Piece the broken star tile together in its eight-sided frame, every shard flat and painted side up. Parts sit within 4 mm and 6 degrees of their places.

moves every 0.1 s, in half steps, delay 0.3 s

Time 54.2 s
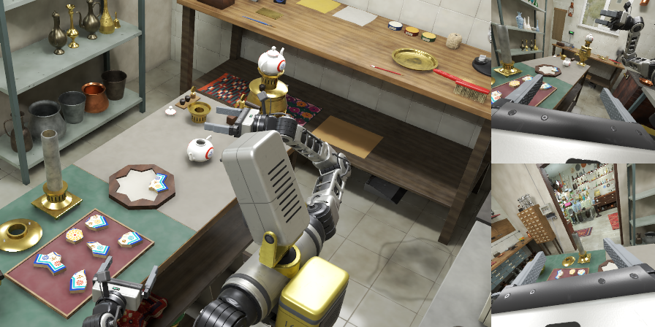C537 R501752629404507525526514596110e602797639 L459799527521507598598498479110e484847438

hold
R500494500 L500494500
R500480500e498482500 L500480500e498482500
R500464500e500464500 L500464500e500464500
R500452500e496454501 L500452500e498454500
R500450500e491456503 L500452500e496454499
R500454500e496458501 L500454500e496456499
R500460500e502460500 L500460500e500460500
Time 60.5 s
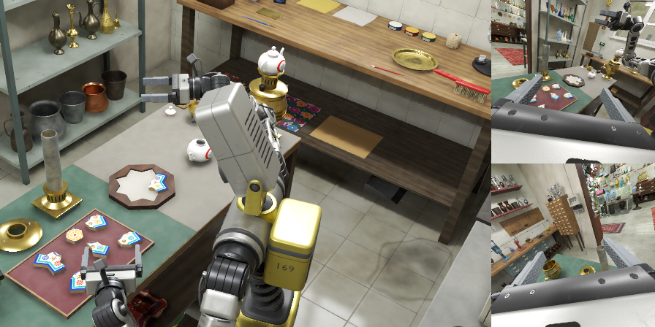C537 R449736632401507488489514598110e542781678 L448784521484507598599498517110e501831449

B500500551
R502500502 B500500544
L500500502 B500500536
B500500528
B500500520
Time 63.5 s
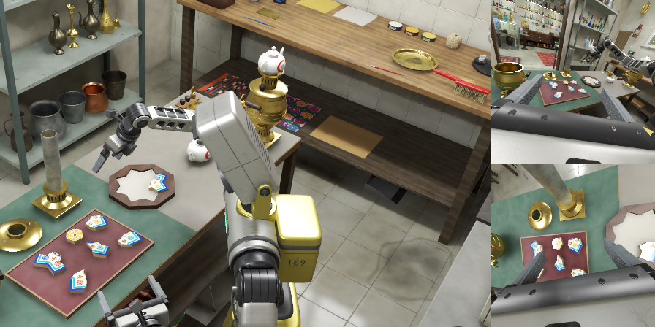C537 R424813639456590504546518587110e507788672 L459784494456507589589498545110e534831441

R560578429505528483500
R558570430504522486500e472534473
R551562437504516490500e477514482
R538546453501510494500e484508487
R525532470
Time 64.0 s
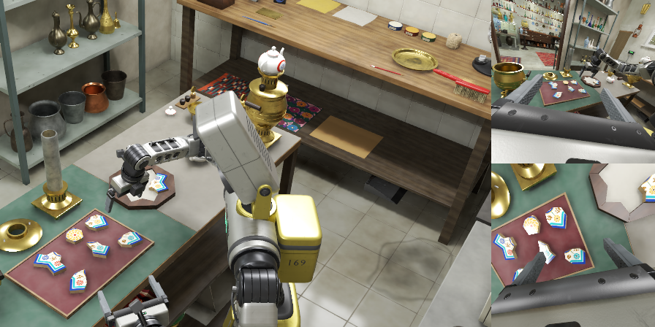C537 R439836621479596516570503571110e498801664 L459784494456507589589498545110e534831441

R512516486
R505506495498500498500
hold
hold
hold
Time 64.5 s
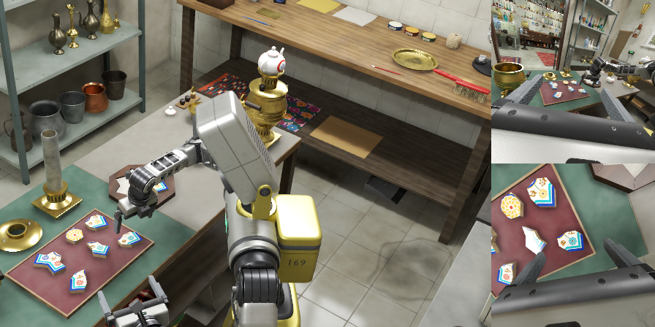C537 R447845612483597518574500567110e494805661 L459784494456507589589498545110e534831441

Re495482505
R498500500e492464513
Re490456513
Re492456513
Re491458509
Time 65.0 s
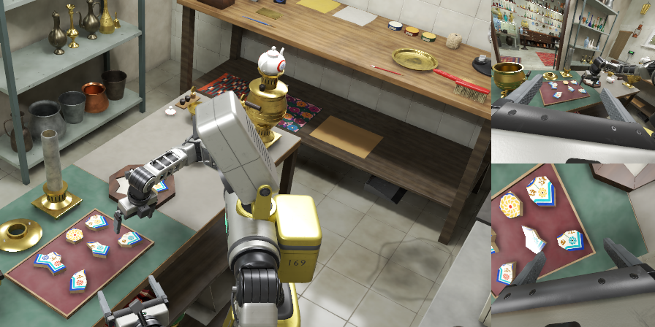C537 R446845612484597518575500567110e494803661 L459784494456507589589498545110e534831441

Re491460507
Re491460505
Re493462505
Re493464503
Re493462503
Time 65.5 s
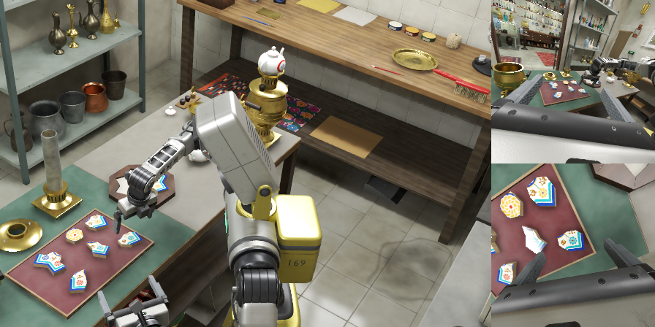C537 R446845612484597518575500567110e491792664 L459784494456507589589498545110e534831441

Re492460501
Re492466499
Re492464499
Re492462497 Le498500502
Re494462497
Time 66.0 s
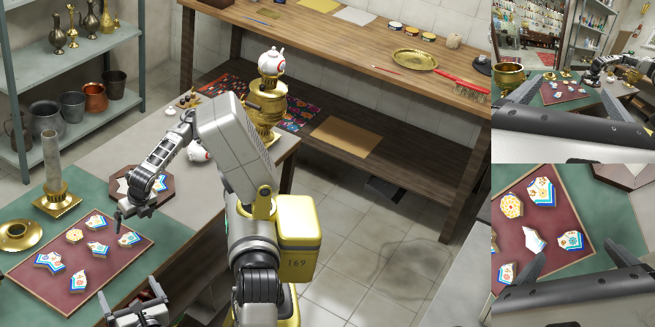C537 R446845612484597518575500567110e489782665 L459784494456507589589498545110e534831441

R502500502e495462495
Re496470497
hold
hold
hold
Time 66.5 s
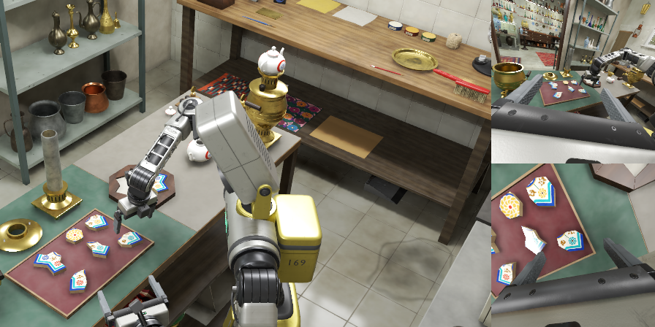C537 R446845612484597518575500567110e487772664 L459784494456507589589498545110e534831441

hold
R500500500500500500473
hold
hold
hold
hold
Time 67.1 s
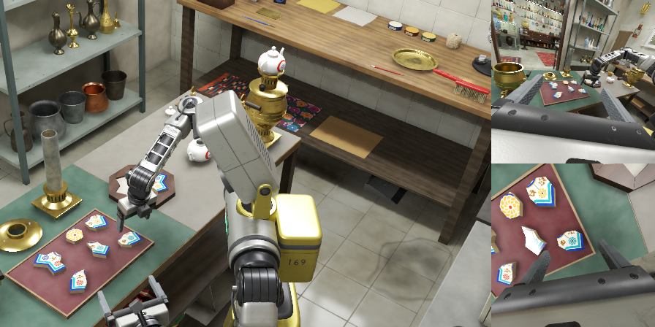C537 R447845612484597518575500567083e487771663 L459784494456507589589498545110e534831441

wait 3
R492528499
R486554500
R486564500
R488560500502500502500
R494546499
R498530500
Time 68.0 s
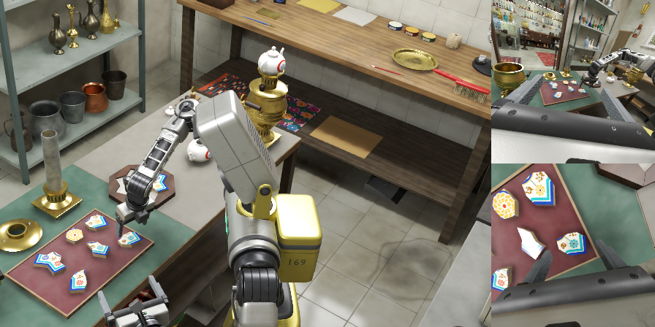C537 R445853612484597518575500567083e485773662 L459784494456507589589498545110e534831441

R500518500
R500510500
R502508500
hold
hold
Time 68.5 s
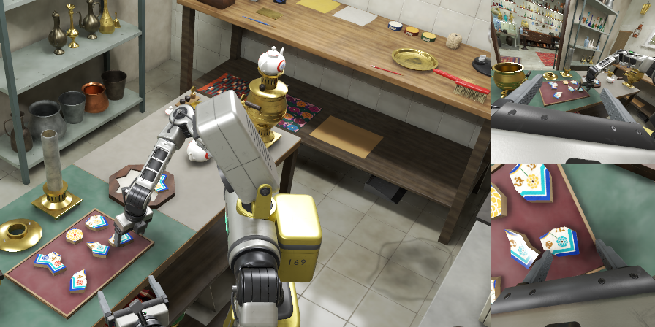C537 R443862612483597519575500566083e482777660 L459784494456507589589498545110e534831441

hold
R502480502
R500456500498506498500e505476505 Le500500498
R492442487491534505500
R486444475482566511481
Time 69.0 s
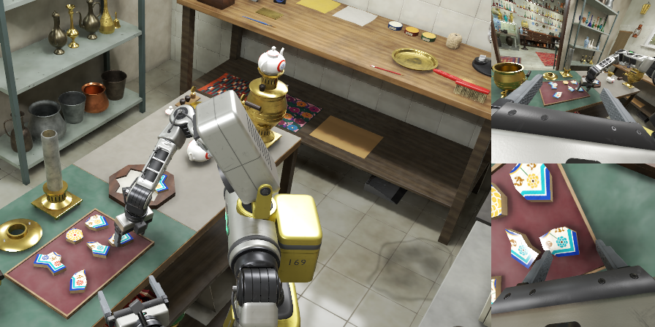C537 R444862612483597518575501566083e482777660 L459784494456507589589498545110e534831441

R477456466473584514500
R472470459470588511500
R472482457468588507500e484500487
R473488455467588505500e482500483
R474492457467588501500
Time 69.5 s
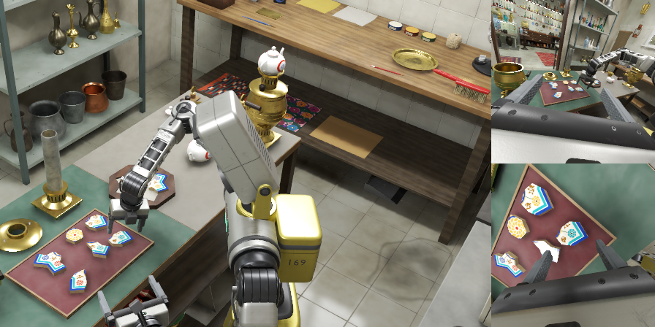C537 R440848606483598512596514522083e483774660 L459784494456507589589498545110e534831441

R476494460468588497500
R476496462469590493500
R478498460471590491500
R478500460472588487500e482506483
R478500462472588483500
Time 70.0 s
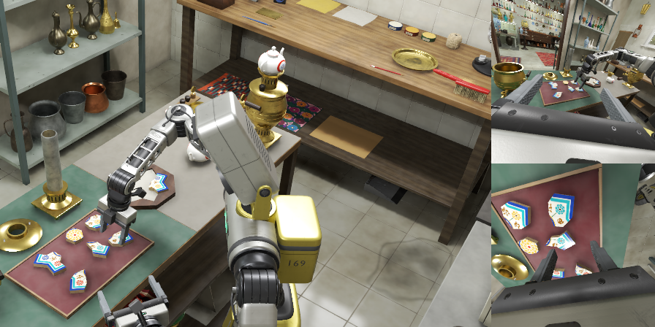C537 R433846595485599497580510441064e478775657 L459784494456507589589498545110e534831440

R477500464475588480500
R478500462477588478500
R478500460482590475500
R478500460484590471500e475504468
R476502460485588469500e473500465
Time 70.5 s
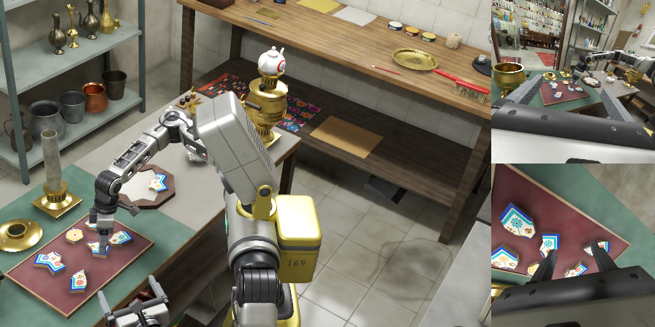C537 R426846585491598482510483402064e474778652 L459784494456507589589498545110e534831441

R474504459487588468500
R472508457491588466500
R473508455493586467500
R474516457495576469500
R478520462496564473500
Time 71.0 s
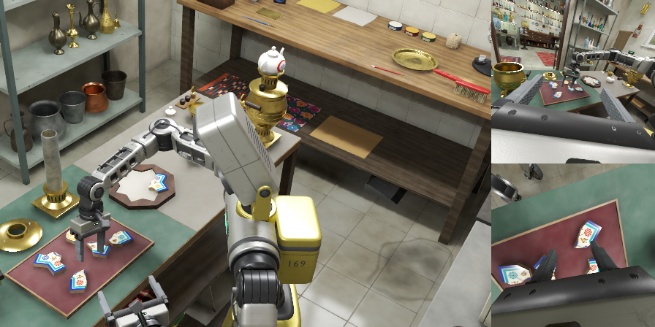C537 R419846574500596473430480431064e467780644 L459784494456507589589498545110e534832440

R482520473497542483500
R489518482499522492500
R493514491498510498500
R497512495
hold
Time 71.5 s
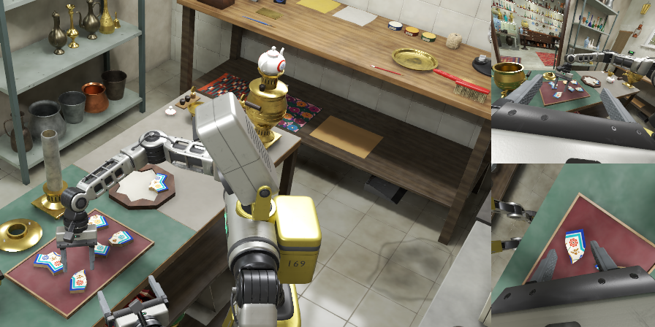C537 R413851565505594468402499480064e461784633 L459784494456507589589498545110e534832440

hold
hold
R501522496500498500500e496502489
R501542492e495512483
R501544492e498522486
R500532498e499518492
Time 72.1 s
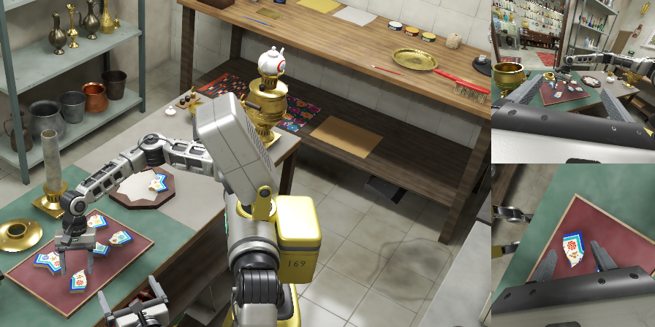C537 R413853564505594467401499483064e460786631 L459784494456507589589498545110e534832440

R500520500
R500512500
R500506500
hold
hold
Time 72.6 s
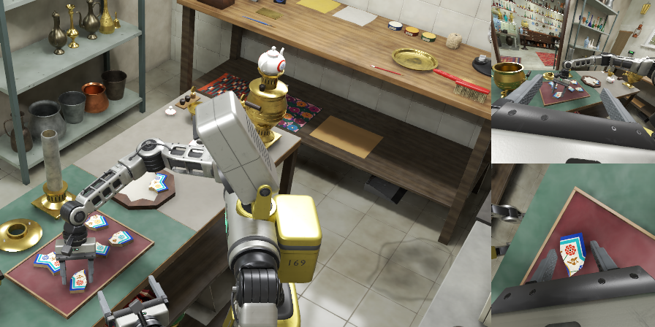C537 R413861563505594467402499482064e460789628 L459784494456507589589498545110e534831441

hold
R500498500500500498460
R500498500500500498460
R500500500500500500460
R500500500500500500490
R500486500500500500490
